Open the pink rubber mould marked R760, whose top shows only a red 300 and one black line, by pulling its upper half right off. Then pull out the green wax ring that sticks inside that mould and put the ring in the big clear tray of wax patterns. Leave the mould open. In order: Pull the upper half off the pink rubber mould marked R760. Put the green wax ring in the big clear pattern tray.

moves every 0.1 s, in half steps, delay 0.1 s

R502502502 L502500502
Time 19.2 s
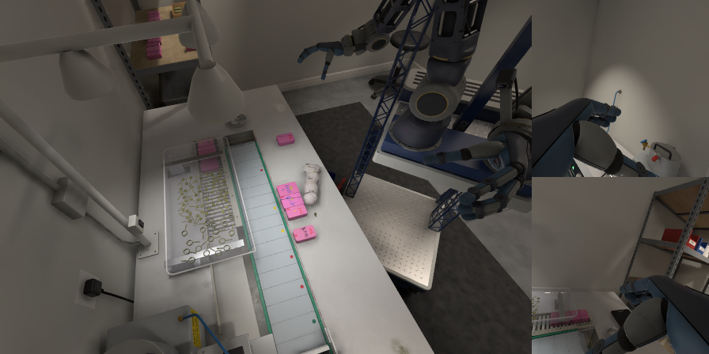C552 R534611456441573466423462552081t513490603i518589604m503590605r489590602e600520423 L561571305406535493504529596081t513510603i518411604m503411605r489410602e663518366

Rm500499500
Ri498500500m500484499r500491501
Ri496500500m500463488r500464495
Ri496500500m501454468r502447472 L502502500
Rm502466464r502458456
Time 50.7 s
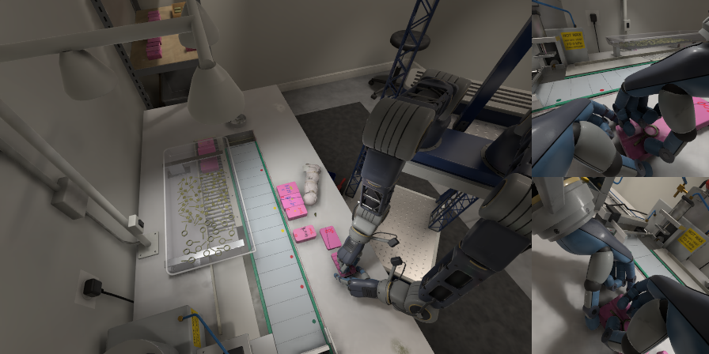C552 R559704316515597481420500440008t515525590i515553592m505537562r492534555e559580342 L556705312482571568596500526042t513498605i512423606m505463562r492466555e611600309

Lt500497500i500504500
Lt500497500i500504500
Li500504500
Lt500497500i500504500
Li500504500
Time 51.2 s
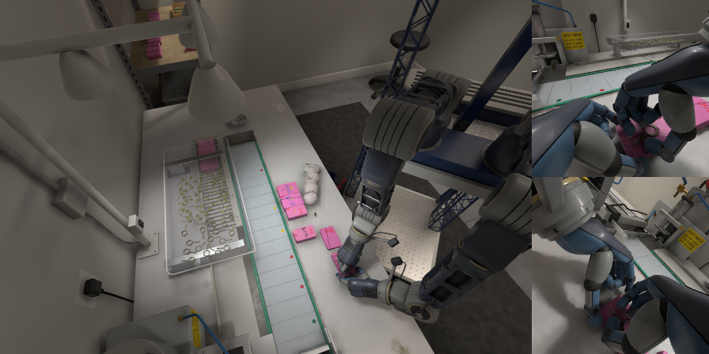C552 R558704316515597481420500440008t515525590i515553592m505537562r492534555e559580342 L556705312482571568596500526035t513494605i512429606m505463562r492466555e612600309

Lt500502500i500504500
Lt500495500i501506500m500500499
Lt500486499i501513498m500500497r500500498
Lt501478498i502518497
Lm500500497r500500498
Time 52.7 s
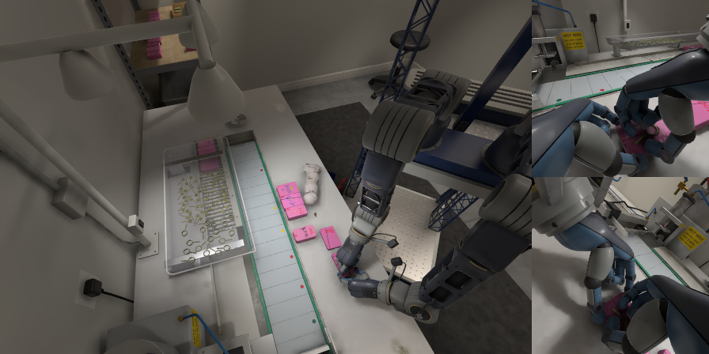C552 R558706316515597481419501441007t515525590i515553591m505537562r492534555e559582342 L556705312482571568597500526030t514490605i513434605m505463554r492466549e612601309

R502508500t500500501i500501501
Lt500480497r500499499
hold
Rt500504501i500497501
Ri500496501
hold
Ri500496501
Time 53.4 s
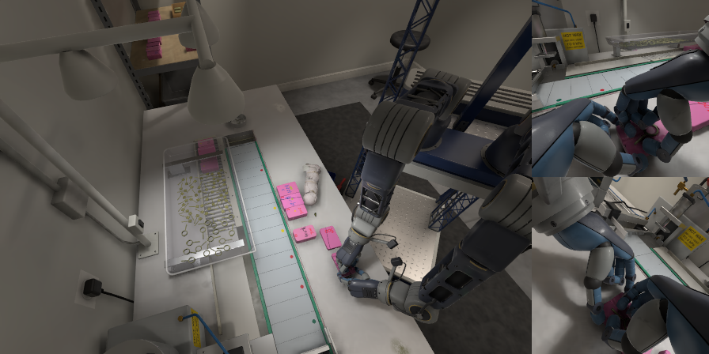C552 R558706316514597481419501441004t515527590i515551591m505537562r492534555e559582341 L556705312482571568597500526030t514490605i513434605m505462553r492464547e612601309

Rt499502501i500496501
Ri500496501
Rt499503501i500496501
Rt500503500i501496500
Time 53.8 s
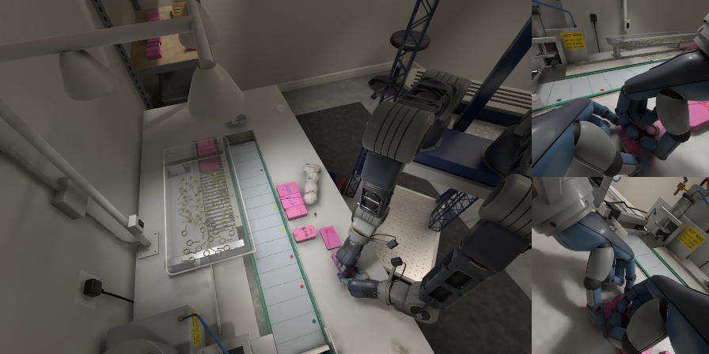C552 R558706316514597481419500441000t515529590i516547591m505537562r492534555e559582341 L556705312481571568596500526030t514490605i513434605m505462553r492464547e612601309

Rt500501499i500499499
Rt500504498i501496497m500500498r500500498
Rt501508496i502492495m500500497
Rt501509496r500500497
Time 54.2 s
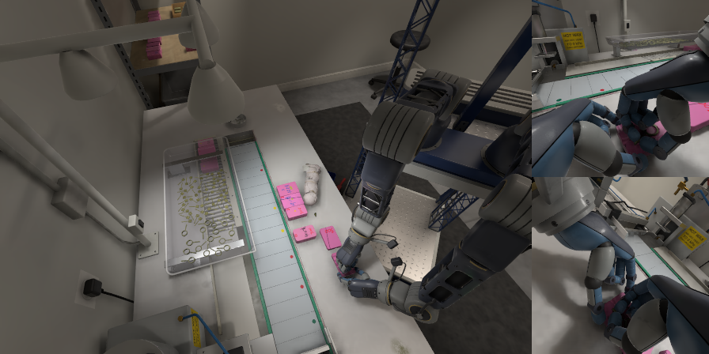C552 R558706316515597481419501441000t515532588i516544590m505537561r492534554e559582341 L556705312482571568596500526030t514490605i513434605m505462553r492464547e612601309

R504506503i502492496m500500497
Rt501508497r500500498
Rm500500497r500500498
Ri502492496r500500498
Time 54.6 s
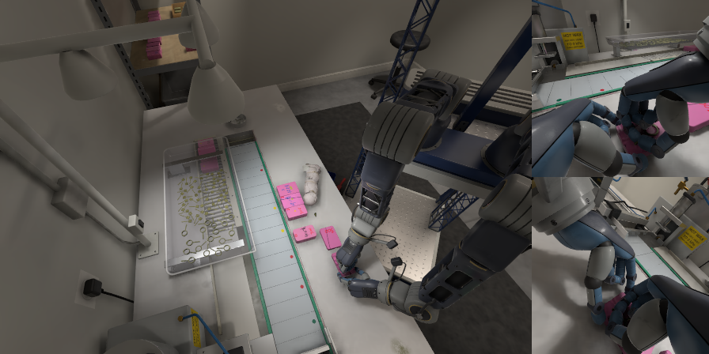C552 R558706316515597481419501441000t515533588i516543590m506537557r492534551e559582341 L556705312481571568596500526030t514490605i513434605m505462553r492464547e612601309

R504506503
Rt501509496i502491495m500500498r500500498
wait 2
Rm500501498r500501499
R504504503498498500500
hold
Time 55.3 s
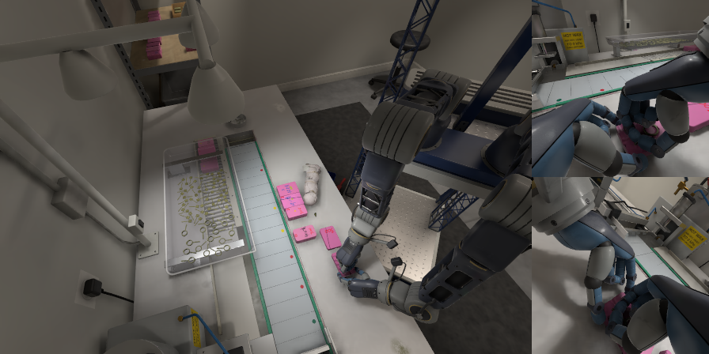C552 R558706316515597481420500441000t515533589i516543590m506538553r492535548e558582342 L556705312481571568596500526030t514490605i513434605m505462553r492464547e612601309

R504502503r500501499
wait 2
R502500502
hold
R502498500
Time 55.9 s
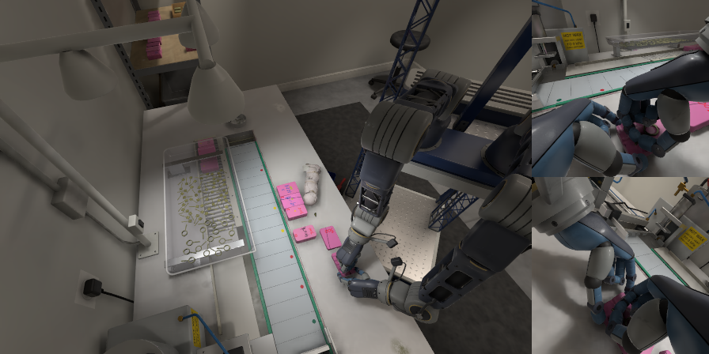C552 R558706316515597481420501440000t515533589i516543591m506538553r492536547e558582342 L556705312481571568596500526030t514490605i513434605m505462553r492464547e612601309

Rt501507496i502492495
R502498500t500506497i501493496
R502498502t501507496
R502496502t501508495i501491494
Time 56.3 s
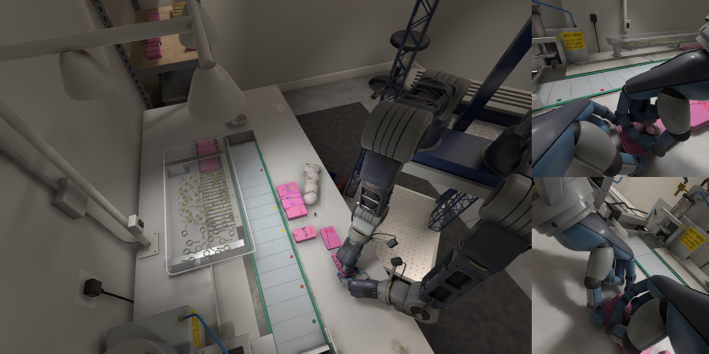C552 R558706316515597481420501440000t515533589i519544591m506538553r492536547e558582342 L556705312482571568596500526030t514490605i513434605m505462553r492464547e612601309

R502494500
R502494500t501510495i499490493
Rt502508496i501491494
R500496502t502505498i501494497m500500499r500501499
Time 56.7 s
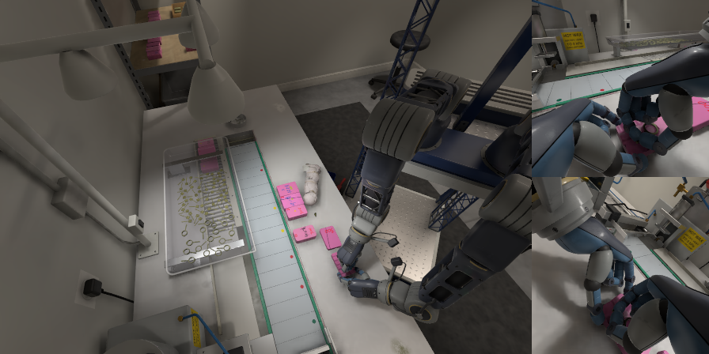C552 R558704316515597481420501440000t514533589i516543591m506538553r492536547e559581342 L556705312481571568596500526030t514490605i513434605m505462553r492464547e612601309

R500494502t502504498i501495497
hold
R500496500
R500492500
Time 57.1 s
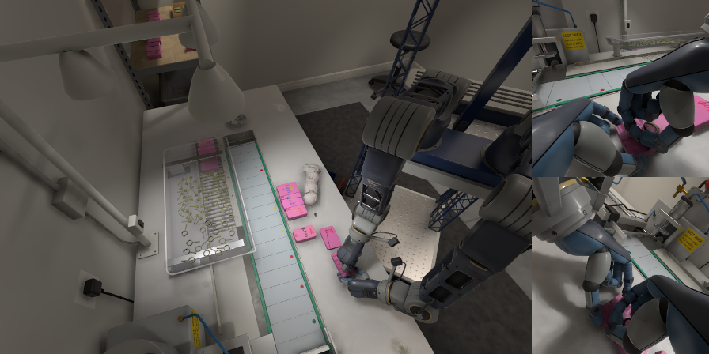C552 R558703316515597481420500440000t515533589i516543592m506538552r492537546e559580342 L556705312481571568596500526030t514490605i513434605m505462553r492464547e612601309

R502490500
R502492502
R502490502
R502488502
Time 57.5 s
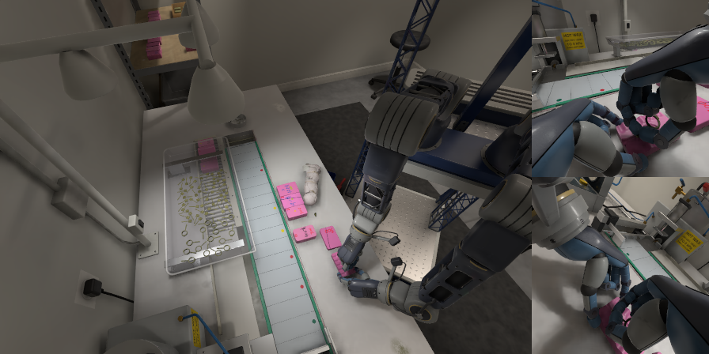C552 R558702316515597481420500440000t515533589i516543592m506538552r492537546e559578343 L556705312481571568596500526030t514490605i513434605m505462553r492464547e612601309

R502488500
R502492500
hold
hold
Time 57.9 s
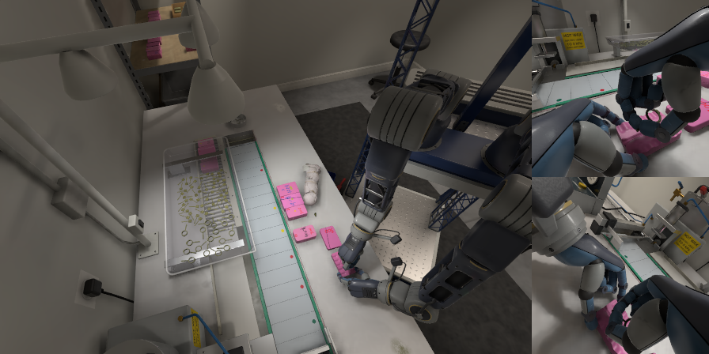C552 R558699316515597481420500440000t515533589i516543592m506538552r492537546e560575343 L556705312481571568596500526030t514490605i513434605m505462553r492464547e612601309

Lt499480496
R500498502 Lt499485498i501515498
R500478502t501503499i501496497m500500501r500500501 L502502502t499495500i500505500
R497456504500502502500r500499501 L502500502t500501500i500499500
R487434512497506507500m500500502 L502500502t500503500i500497500
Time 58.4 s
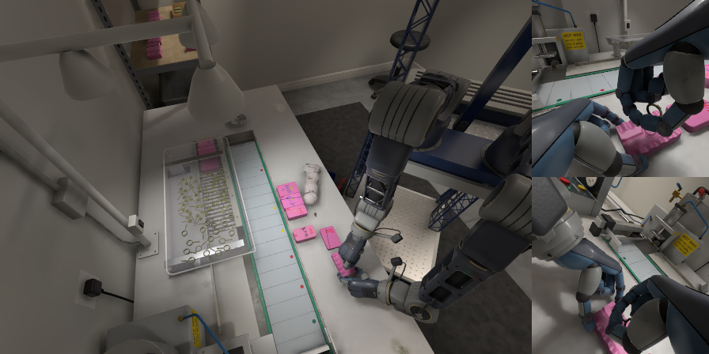C552 R558696316515597481420500440000t515533589i516543592m506538553r492537547e560573344 L556705312481571568596500526032t513492605i513433606m505462553r492464547e612601309

R477422522495508513500t500502500r500499501 Lt500504500i500496500
R462428535492514519500i500497498r500500501 Lt500512500i500487500m500501504r500501504
R453442544489518524500m500500501r500500502 Lt500509500m500500505r500502505
R448456549488520528500 Lt500505499i500493499m500500505r500502506
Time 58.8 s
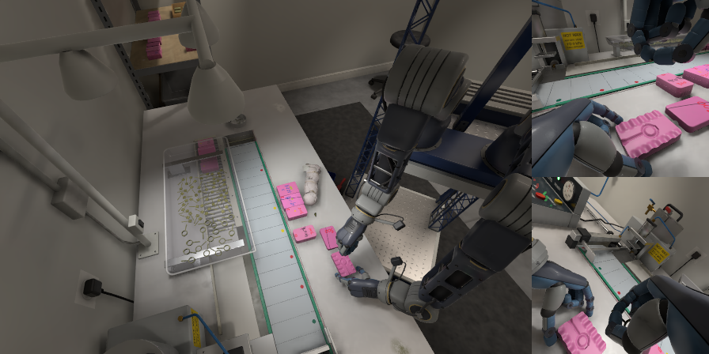C552 R550679323499597474415486449000t515532590i516543592m506538554r492536548e565559351 L556705312482571568596500526048t513502605i513420606m505463556r492465550e612600309

R448462549488520530500 Lm500500505r500501505
R443468550488520530500t501503498i501496497 Lt499499500m500501504
R438470555488522528500t501504498i501495497r500500499 Lm500501503
R429472561491524527500t501503499i501496497m500500499 Lr500500501
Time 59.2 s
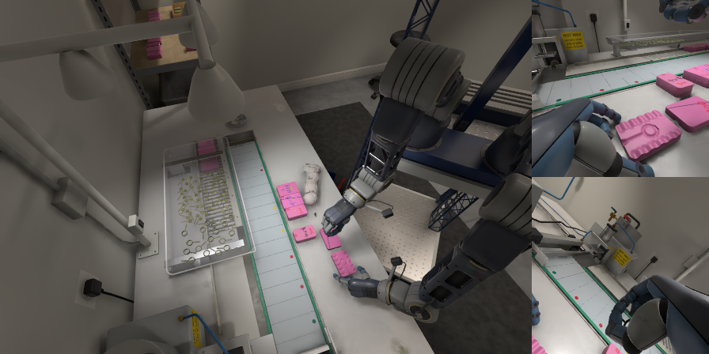C552 R539672332477592469414466462000t515533590i516543592m506538555r492536549e563559352 L556705312482571568596500526049t513502604i513419605m505463561r492466555e612600309

R424474565491524525500t500502499 Lm500500501
R420478566492522521500i501497498m499500500
R418484567495522515500m500500501r500500501
R418488567498522512500
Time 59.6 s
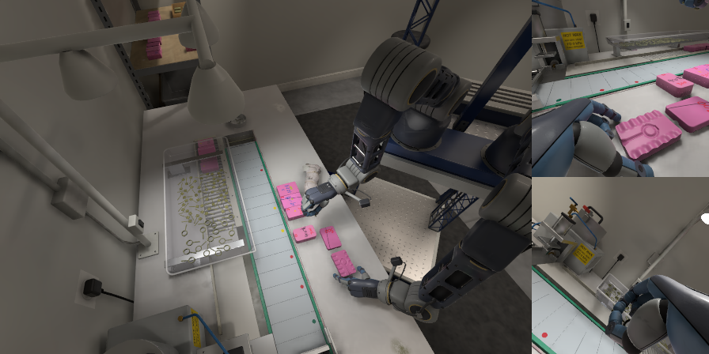C552 R519666348456585470416449481000t515533590i516543592m505538554r492536549e555561358 L556705312482571568596500526048t512502605i513419605m505464562r492466555e612600309

R418490567498522510500m500499501
R416494567498520508500
R416496567499520506500 L502498500
R416498567501520504500 L503486494
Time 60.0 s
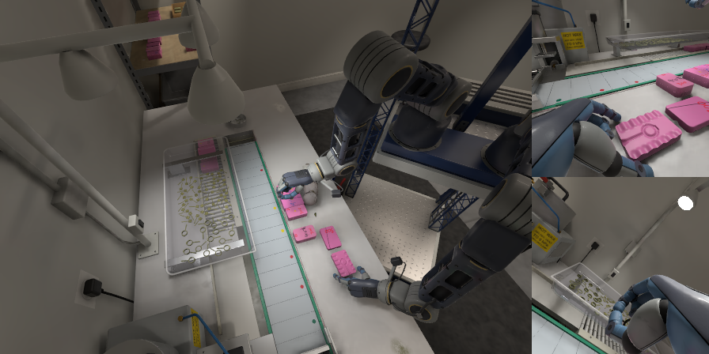C552 R503664361447582476417445493000t515533590i517543592m505537555r492536549e551562364 L556705312482571568596500526048t512502605i513419605m505464562r492466555e612600309

R415500569502520502500 L507474487
R415500569500520498500 L512462482
R416502567501518496500 L522456480
R416502567499518496500m500500501 L541456476
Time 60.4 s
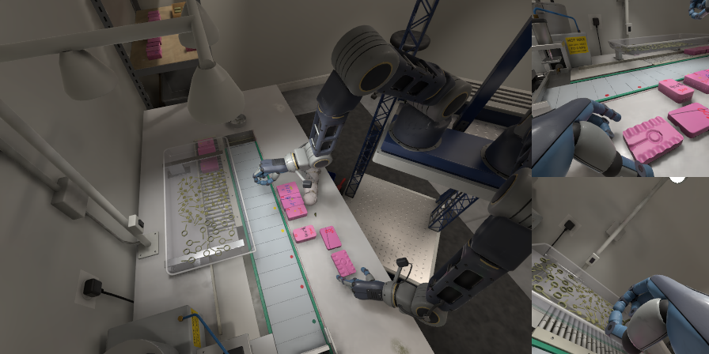C552 R484664376444582484417444505000t515533590i517543592m505537555r492536549e546563372 L558699309482571568596500526048t512502605i513419605m505464562r492466555e613596309

R416506567499516494500t500503499i500496497 L559462471
R415506569498516489500i500495497m500501499r500500499 L567466468
R413508569496516487500t501504498i501495496 L572468467
R413510569495514483500t501505498i502494496m500500498r500500498 L574468468
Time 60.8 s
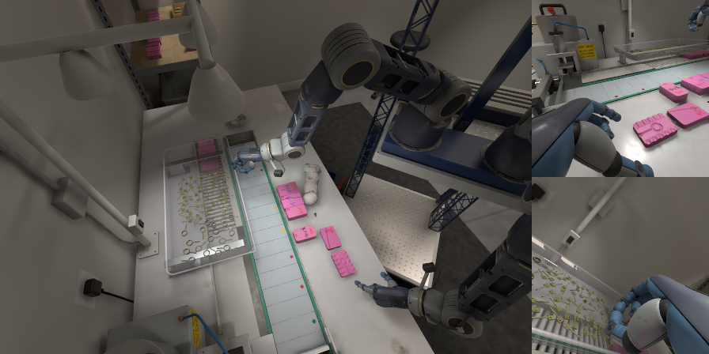C552 R465665391448585490415450516000t515533590i516543592m505537555r492536549e541565381 L570690302481571568596500527048t512502605i513419605m505464562r492466555e619587305

R414514567494512478500m500500498 L572468467
R416514565491510474500i500493495 L571468469
R420520564488508469500 L569470471
R425520561486508467500 L556476476
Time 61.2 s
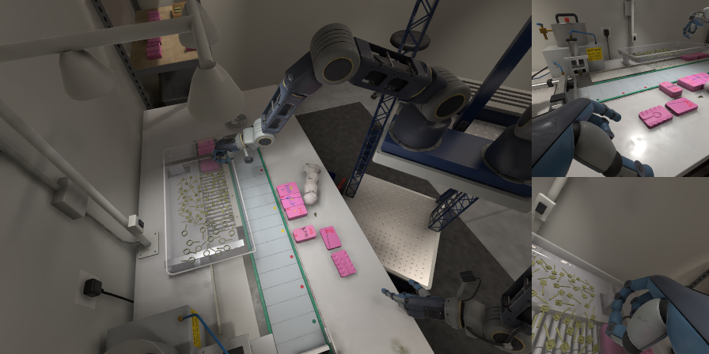C552 R445670406466593487409470527000t514533590i516543592m505537553r492536547e534571398 L587682294481571568596500527048t512502605i513419605m505464562r492466555e629579301

R428524557486506467500 L540484483
R435526552488504469500 L520492492
R441532550489504473500 L506498499
R458544537492504480500
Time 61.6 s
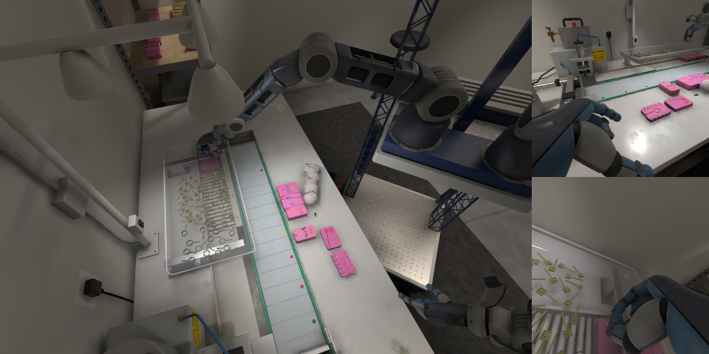C552 R433675416485597480406492532000t515532590i516543592m505537553r492536547e531582415 L592680292481571568596500527048t512502605i513419605m505464562r492466555e631577300

R477558522496502489500t502504498i501495496r499501499
R492556509499500496500t502502499i501497497r499500500
R499544504i501497498m500500501r500500501 L502500500
R500530500t501502499m500500502r500499502
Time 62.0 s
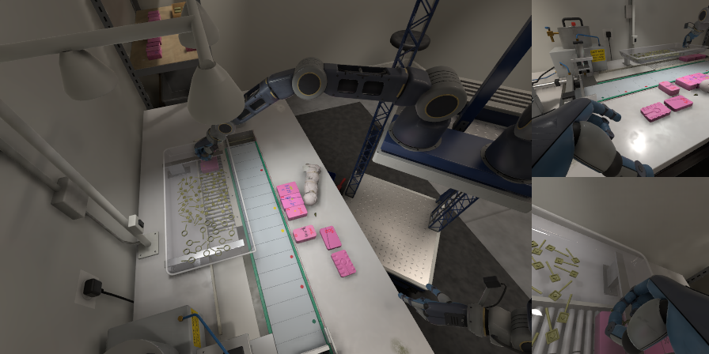C552 R428687421493597478406501533000t516532590i516543591m505537553r491536547e528602422 L592680292482571568596500526048t512502605i513419605m505464562r492466555e631577300

R500522498500500502500r500499502
R502514500m500500502
L502502502
hold
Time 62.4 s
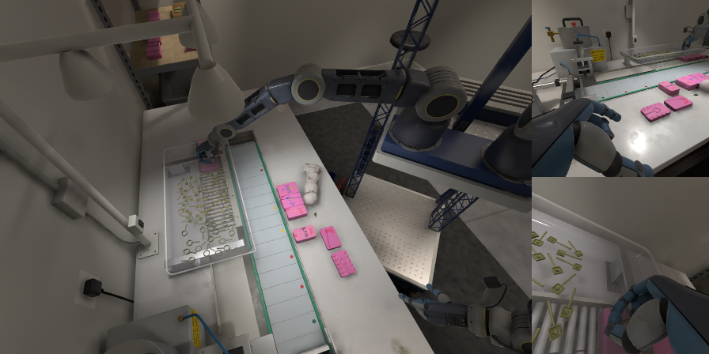C552 R428690420492597477406500533000t516532590i517543592m505537555r491535549e528605422 L592680292482571568596500526048t512502605i513419605m505464562r492466555e631577300

hold
Rr500500501
Rt500501500i500499499 L502500500
Rt500499500i500501500r500500499
Rt500497500i500503500r500500499
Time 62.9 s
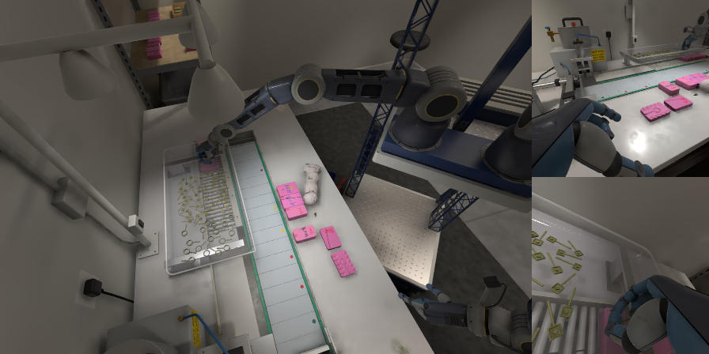C552 R428690420492597477406500533000t516532590i516543592m505537556r491535550e528605422 L592680292482571568596500526048t512502605i513419605m505464562r492466555e631577300

Rt500495500i500505500
Rt499486500i499515500m500500502r500499503
Rt498478505i497525502m500499504r500499504
Rt498480510i497529511m500500504r500499505
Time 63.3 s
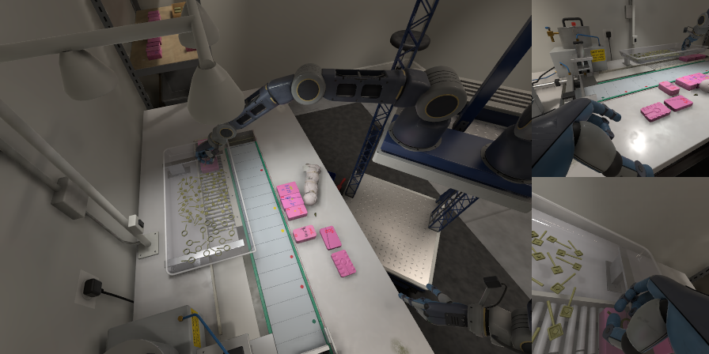C552 R428690420492597477406500533006t516526590i516550592m505537556r491534550e528605422 L592680292482571568596500526048t512502605i513419605m505464562r492466555e631577300

Rt498481513i498520513m500500504
R502500500t501487509r500500502
Rt499490504i499506503
Rt499491500m500500501
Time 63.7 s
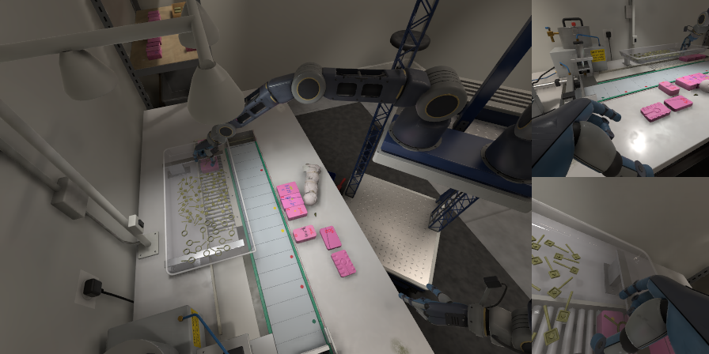C552 R428688421491597477406499534041t515505604i513580605m505537561r491534554e528604422 L592680292482571568596500526048t512502605i513419605m505464562r492466555e631577300

Rt497492499i500501500r500500501
R504498499t496493499
R504476499t495494499
R507444497501500504500t498499500i500499500
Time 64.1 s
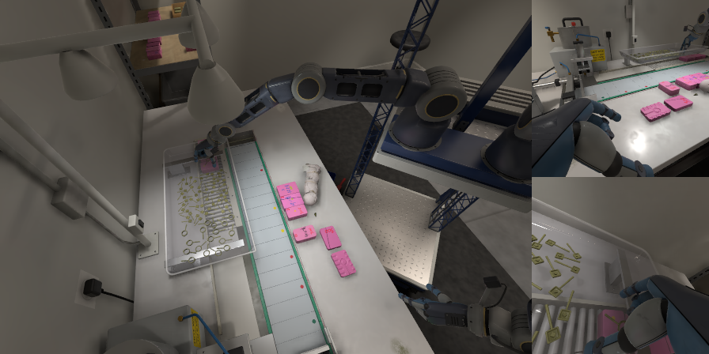C552 R428688420493597477406501533053t513494604i513582605m505537562r491534555e528602422 L592680292482571568596500526048t512502605i513419605m505464562r492466555e631577300

R514420492503500507500t500503500
R531426478506500513500
R550448465508502522500
R563466457509502528500
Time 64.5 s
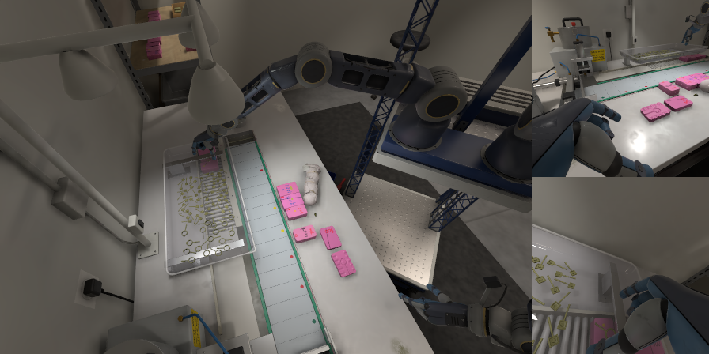C552 R432673417485597480406492533050t512496604i513581605m505537562r491534556e531581414 L592680292482571568596500526048t512502605i513419605m505464562r492466555e632577300

R570476455510502533500
R577482452512502535500
R584484445512500533500e532468390
R589486442510498531500
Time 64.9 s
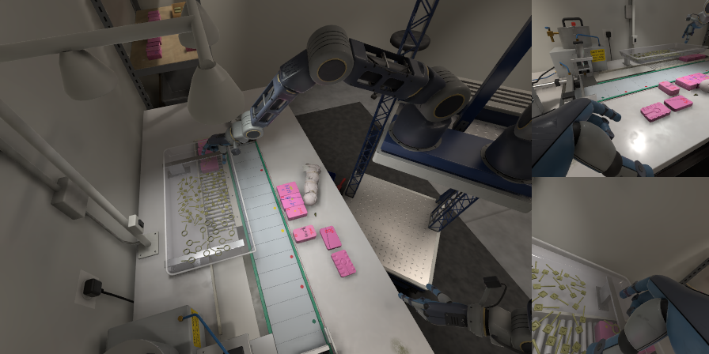C552 R447667406462592488411467533050t513497604i513581605m505537562r491534556e536570389 L592680292482571568596500526048t512502605i513419605m505464562r492466555e631577300

R591490440508496524500
R592492436504494519500
R592496436501494515500
R592498436500492510500
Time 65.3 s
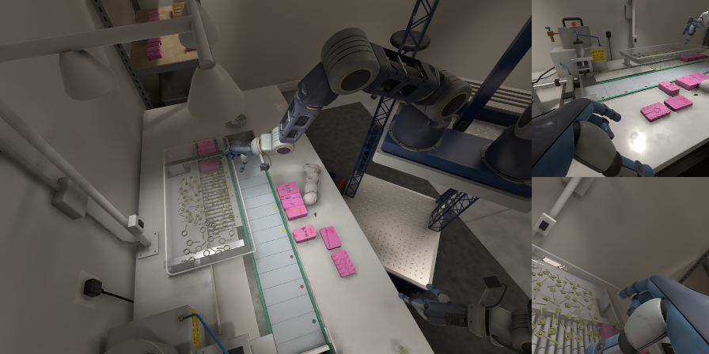C552 R466664393447584491418451528050t513497604i513581605m505537562r491534556e543566375 L592680292482571568596500526048t512502605i513419605m505464562r492466555e631577300

R592500438499490506500
R590500438497490504500
R590500438496488501500
R590502438496488499500
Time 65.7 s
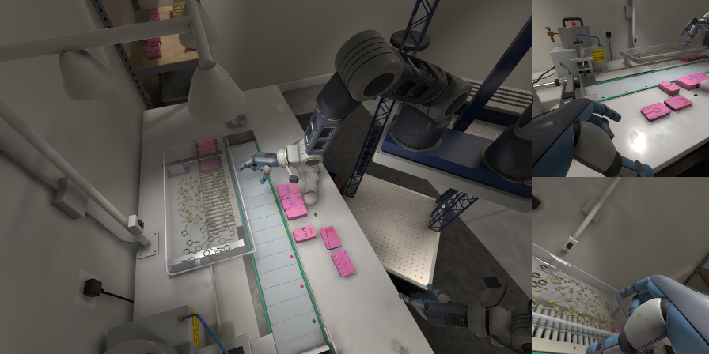C552 R485664379444582486418447523050t513497604i513581605m505537562r491534556e549563366 L592680292482571568596500526048t512502605i513419605m505464562r492466555e631577300

R590506438494486497500
R589510440493484495500
R587516440492484490500
R585520439492482488500
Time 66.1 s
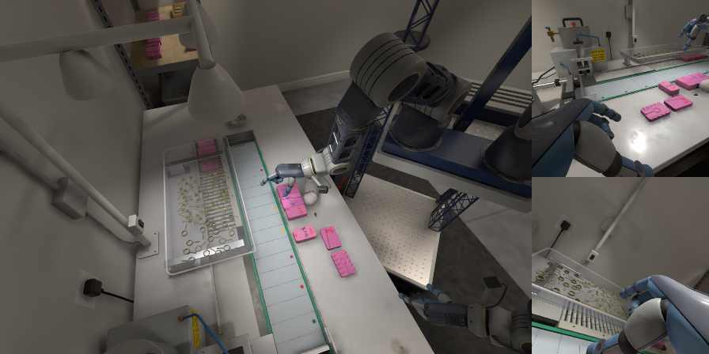C552 R504665365448582477414451516050t513497604i513581605m505537562r491534556e555562359 L592680292482571568596500526048t512502605i513419605m505464562r492466555e631577300

R585526441493480484500
R584530445492478480500
R582536445490478478500
R578540444490476476500
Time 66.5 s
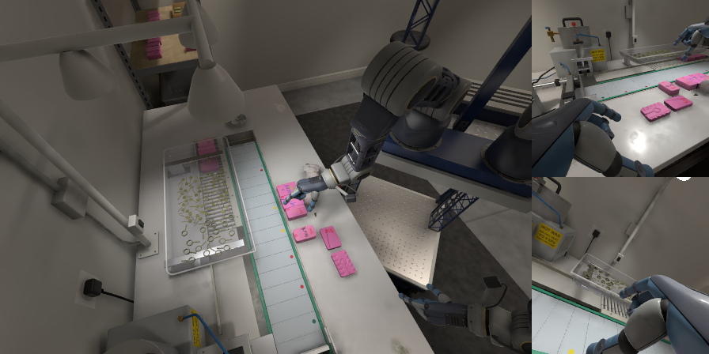C552 R520670353461586467408461507050t513497604i513581605m505537562r491534556e557563355 L592680292482571568596500526048t512502605i513419605m505464562r492466555e631577300

R575542448490476476500
R571542451491476474500
R566546454491476472500
R559544459491476474500
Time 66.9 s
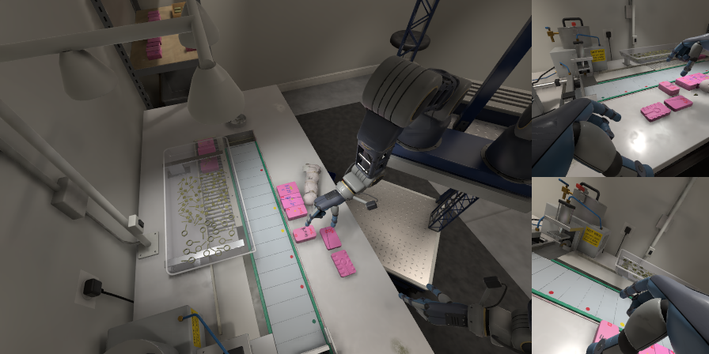C552 R538680339487588455402481491050t513497604i513581605m505537562r491534556e557568351 L592680292482571568596500526048t512502605i513419605m505464562r492466555e631577300

R552544463493478474500
R545538468494482476500
R533530476495486483500
R521520486496490489500
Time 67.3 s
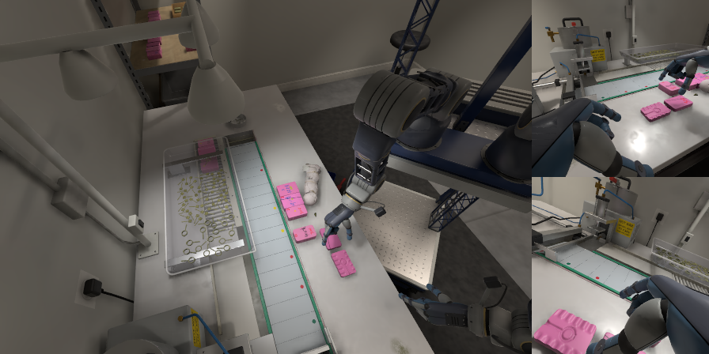C552 R550688331509586450403497477050t513497604i513581605m505537562r491534556e554574350 L592680292482571568596500526048t512502605i513419605m505464562r492466555e631577300

hold
R502502500
hold
hold
hold
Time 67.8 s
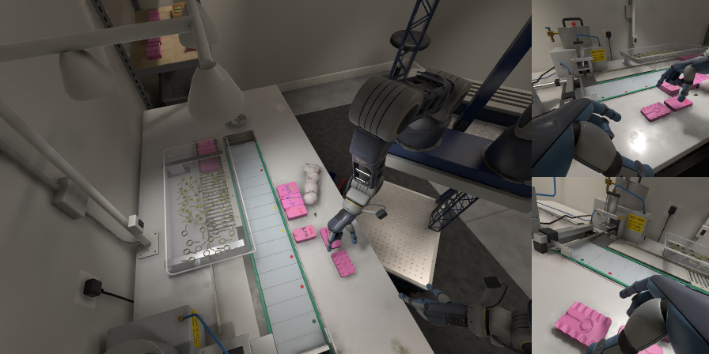C552 R551690330514585449404500474051t512496604i513582605m505537562r491534556e553575350 L592680292482571568596500526048t512502605i513419605m505464562r492466555e631577300

Rt500499500i500502500
Rt500496500i500505499
Rt500494500i500506499
Rt500494499i500505499
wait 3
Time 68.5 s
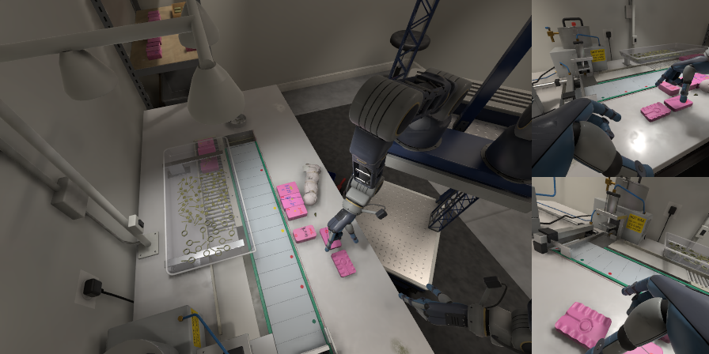C552 R551690330514585449404500474061t512490603i513589604m505537562r491534556e553575351 L592680292482571568596500526048t512502605i513419605m505464562r492466555e631577300

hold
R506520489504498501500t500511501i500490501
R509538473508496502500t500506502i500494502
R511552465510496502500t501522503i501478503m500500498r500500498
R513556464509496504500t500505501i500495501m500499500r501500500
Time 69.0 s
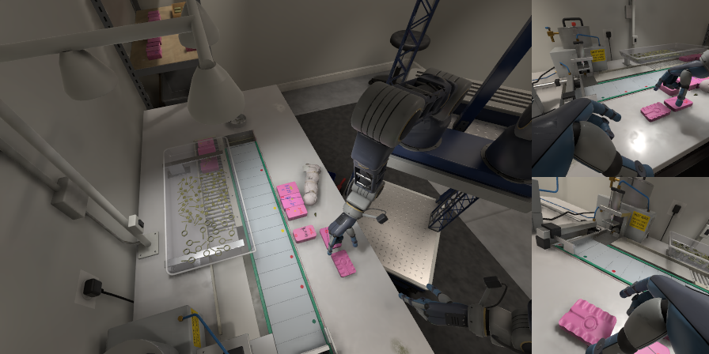C552 R552694327514586452404500472051t512496605i513582606m505537562r491534556e555578347 L592680292482571568596500526048t512502605i513419605m505464562r492466555e631577300

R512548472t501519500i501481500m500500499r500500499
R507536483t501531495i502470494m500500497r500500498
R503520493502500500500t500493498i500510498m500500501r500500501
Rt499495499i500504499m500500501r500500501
